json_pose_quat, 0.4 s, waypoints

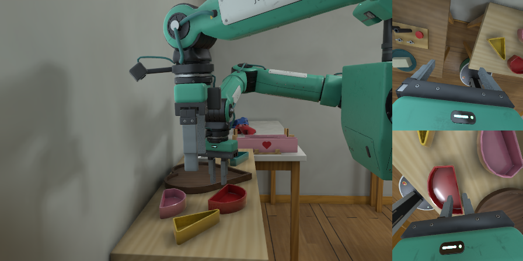R 546 25 73, 0 0 -100, 94 -34 0, 24. L 558 435 247, 0 0 -100, 0 -100 0, 110. Base. Camera 486 992 376, 12 -98 -15, -99 -12 -3
{"right": {"position": [0.546, 0.025, 0.073], "rotation": [0.002, 0.819, 0.574, 0.000], "gripper": 0.024}, "left": {"position": [0.558, 0.435, 0.247], "rotation": [0.001, 1.000, 0.000, -0.001], "gripper": 0.110}, "base": [0.000, 0.000, 0.000]}

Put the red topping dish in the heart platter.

{"right": {"position": [0.548, 0.025, 0.032], "rotation": [0.003, 0.816, 0.578, -0.001]}}
